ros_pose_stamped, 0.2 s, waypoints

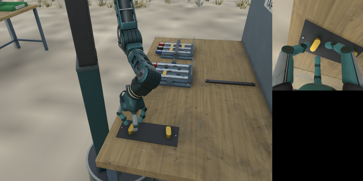R 40 -423 45, 0 0 -100, 85 -53 1, 49, tips 0 -32 153, 29 17 152, -29 17 152. Base. Camera -63 -1061 651, 15 81 -56, 98 -21 -4
pose: {position: {x: 0.0401, y: -0.4228, z: 0.0450}, orientation: {x: 0.874, y: 0.485, z: 0.001, w: 0.003}}
gripper: {position: 0.0494}
thumb: {thumb_x: 0.0000, thumb_y: -0.0324, thumb_z: 0.1525}
index: {index_x: 0.0290, index_y: 0.0168, index_z: 0.1520}
middle: {middle_x: -0.0286, middle_y: 0.0165, middle_z: 0.1523}
base: {forward: 0.0000, left: 0.0000, turn_left: 0.000}

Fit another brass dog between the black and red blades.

pose: {position: {x: 0.0397, y: -0.4247, z: 0.0290}, orientation: {x: 0.872, y: 0.490, z: 0.002, w: 0.000}}
gripper: {position: 0.0464}
thumb: {thumb_x: 0.0000, thumb_y: -0.0304, thumb_z: 0.1525}
index: {index_x: 0.0270, index_y: 0.0158, index_z: 0.1520}
middle: {middle_x: -0.0266, middle_y: 0.0155, middle_z: 0.1523}
base: {forward: 0.0003, left: 0.0000, turn_left: 0.000}
